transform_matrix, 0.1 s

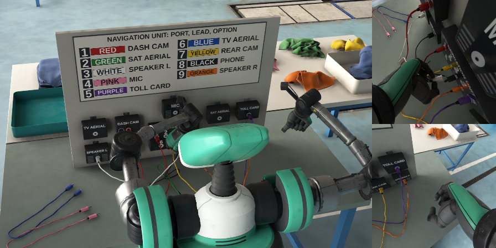R 458 -392 256, 12 40 -91, 62 -75 -25, 9, tips 18 30 106, 17 65 108, 7 43 74, -10 40 66, -22 39 59. L 616 -24 125, 34 -39 -86, 1 -91 41, 1, tips 17 -34 106, 19 -56 107, 7 -45 63, -10 -43 56, -22 -42 51. Base. Camera -829 367 1272, 79 -23 -57, -25 -97 3
right matrix: 0.779 0.616 0.116 0.458 0.530 -0.746 0.403 -0.392 0.334 -0.252 -0.908 0.256; gripper: 0.009; thumb: 0.018 0.030 0.106; index: 0.017 0.065 0.108; middle: 0.007 0.043 0.074; ring: -0.010 0.040 0.066; little: -0.022 0.039 0.059
left matrix: 0.940 0.013 0.342 0.616 0.153 -0.910 -0.386 -0.024 0.306 0.415 -0.857 0.125; gripper: 0.001; thumb: 0.017 -0.034 0.106; index: 0.019 -0.056 0.107; middle: 0.007 -0.045 0.063; ring: -0.010 -0.043 0.056; little: -0.022 -0.042 0.051
base: 0.000 0.000 0.000

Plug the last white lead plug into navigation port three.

right matrix: 0.779 0.617 0.116 0.457 0.530 -0.746 0.403 -0.391 0.335 -0.253 -0.908 0.256; gripper: 0.010; middle: 0.007 0.044 0.073; ring: -0.010 0.040 0.065; little: -0.021 0.039 0.060
left matrix: 0.938 0.007 0.347 0.619 0.150 -0.910 -0.387 -0.022 0.313 0.415 -0.854 0.125; gripper: 0.000; thumb: 0.020 -0.055 0.094; index: 0.023 -0.039 0.096; little: -0.021 -0.041 0.051
